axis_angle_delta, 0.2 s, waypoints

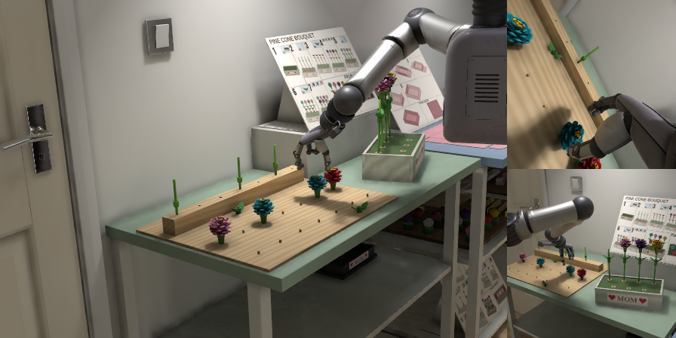R 465 -198 856, -1 -13 -99, 99 -13 1, 62, tips 12 2 105, 20 76 106, 5 76 106, -8 34 55. Base. Camera -15 1337 1311, 37 -89 -27, -93 -38 -5

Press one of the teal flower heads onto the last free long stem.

position: 0.0 -0.3 -0.8; rotation: 0.39 -0.90 -0.18 0.1; gripper: 6.2; thumb: 0.0 0.0 0.0; index: 0.0 0.0 0.0; middle: 0.0 0.0 0.0; ring: 0.0 0.0 0.0
base: 0.0 0.0 0.0
